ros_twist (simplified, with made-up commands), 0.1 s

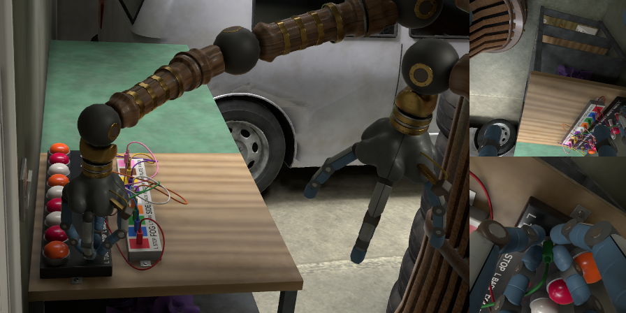R 839 32 61, 3 -5 -100, 96 -26 4, 17, tips 0 -18 179, 18 0 179, 0 19 180, -19 0 179. L 395 368 322, 5 -20 -98, 53 83 -15, 195, tips 0 110 179, 110 0 179, 0 -110 179, -110 0 179. Base. Camera 892 1336 885, -23 -88 -42, -97 21 10

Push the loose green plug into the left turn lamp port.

right_twist: {linear: {x: 0.000, y: 0.000, z: 0.000}, angular: {x: 0.00, y: 0.00, z: 0.00}}
right_gripper: {position: 0.002}
right_thumb: {thumb_x: 0.000, thumb_y: 0.000, thumb_z: 0.000}
right_index: {index_x: 0.000, index_y: 0.000, index_z: 0.000}
right_middle: {middle_x: 0.000, middle_y: 0.000, middle_z: 0.000}
right_ring: {ring_x: 0.000, ring_y: 0.000, ring_z: 0.000}
left_twist: {linear: {x: 0.000, y: 0.000, z: 0.000}, angular: {x: 0.00, y: 0.00, z: 0.00}}
left_gripper: {position: 0.195}
left_thumb: {thumb_x: 0.000, thumb_y: 0.000, thumb_z: 0.000}
left_index: {index_x: 0.000, index_y: 0.000, index_z: 0.000}
left_middle: {middle_x: 0.000, middle_y: 0.000, middle_z: 0.000}
left_ring: {ring_x: 0.000, ring_y: 0.000, ring_z: 0.000}
cmd_vel: {linear: {x: 0.000, y: 0.000}, angular: {z: 0.00}}
